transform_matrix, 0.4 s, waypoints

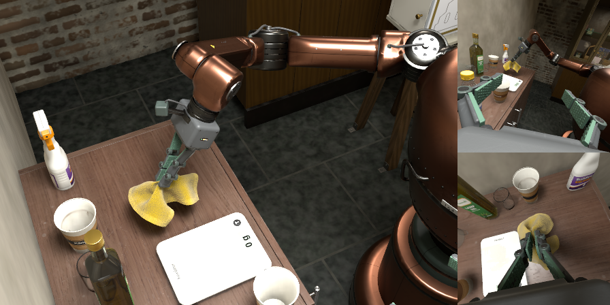R 791 -246 946, 52 0 -85, 0 -100 0, 8. L 514 242 1062, 19 -97 -14, -98 -19 -1, 138. Camera 977 507 1886, -27 -60 -75, -90 43 -1
right matrix: 0.852 0.002 0.524 0.791 0.003 -1.000 -0.001 -0.246 0.524 0.002 -0.852 0.946; gripper: 0.008
left matrix: 0.019 -0.982 0.190 0.514 -0.136 -0.190 -0.972 0.242 0.991 -0.007 -0.137 1.062; gripper: 0.138

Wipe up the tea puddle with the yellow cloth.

right matrix: 0.843 -0.096 0.529 0.796 -0.079 -0.995 -0.055 -0.318 0.532 0.004 -0.847 0.941; gripper: 0.004
left matrix: 0.018 -0.982 0.190 0.514 -0.136 -0.190 -0.972 0.242 0.991 -0.008 -0.137 1.062
